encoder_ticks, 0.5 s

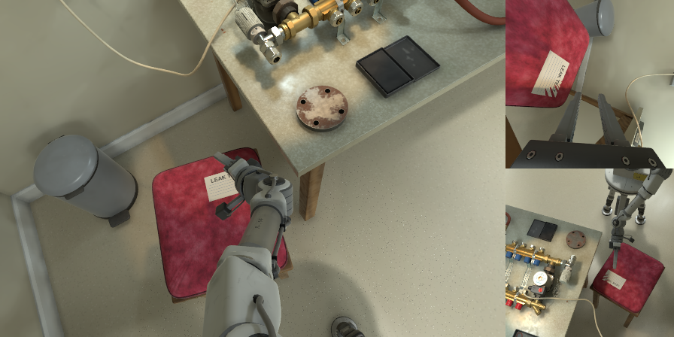R joints -36 64 -42 101 -33 -39 149, 692 91 680, 76 18 -62, 61 13 78, 32. Torso joints 122. Camera 340 107 1383, 39 -9 -92, -48 -87 -12
1634,2778,1571,3192,1667,1601,3745,32,122

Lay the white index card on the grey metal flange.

1715,2878,1686,3022,1629,1712,3740,32,121
